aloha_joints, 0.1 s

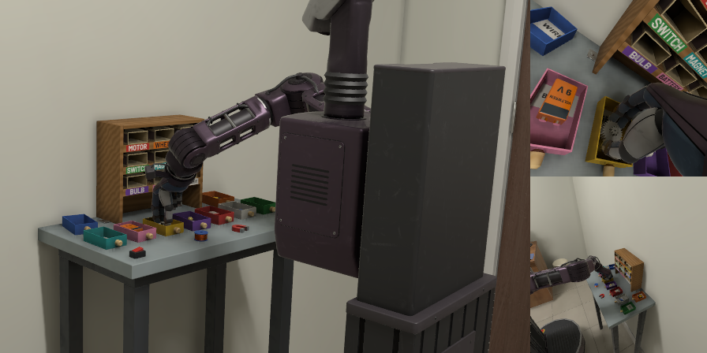R joints 105 32 -120 103 59 -71 105, 558 -122 869, 0 0 -100, 92 -40 0, 23, tips 12 20 104, 20 55 106, 6 56 105, -8 36 47, -18 35 43. Torso joints 579. Base. Camera -572 975 1297, 61 -77 -20, -78 -63 5
[1.835, 0.552, -2.090, 1.801, 1.026, -1.247, 1.831, 0.29, 0.012, 0.020, 0.104, 0.020, 0.055, 0.106, 0.006, 0.056, 0.105, -0.008, 0.036, 0.047, -0.018, 0.035, 0.043, 0.579, 0.000, 0.000, 0.000]

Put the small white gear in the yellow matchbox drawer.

[1.832, 0.552, -2.091, 1.800, 1.022, -1.245, 1.832, 0.10, 0.014, 0.029, 0.103, 0.019, 0.050, 0.104, 0.005, 0.052, 0.104, -0.008, 0.035, 0.048, -0.018, 0.035, 0.043, 0.579, 0.000, 0.000, 0.000]
